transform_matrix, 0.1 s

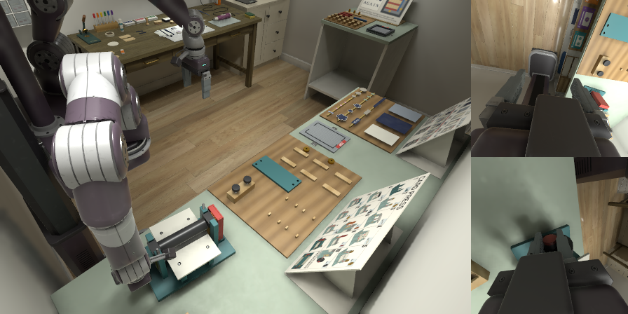R -70 -357 912, 7 40 -91, 14 90 41, 29. L 412 -42 1148, 0 0 -100, 0 -100 0, 94. Base. Camera -142 -769 1679, 53 49 -69, 71 -70 5
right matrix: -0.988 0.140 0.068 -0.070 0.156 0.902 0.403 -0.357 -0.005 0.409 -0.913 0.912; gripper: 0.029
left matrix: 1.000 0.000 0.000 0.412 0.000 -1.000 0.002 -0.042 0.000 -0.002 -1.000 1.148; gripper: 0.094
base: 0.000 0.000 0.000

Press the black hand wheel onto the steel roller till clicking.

right matrix: -0.987 0.141 0.071 -0.064 0.158 0.902 0.403 -0.358 -0.007 0.409 -0.913 0.912; gripper: 0.019
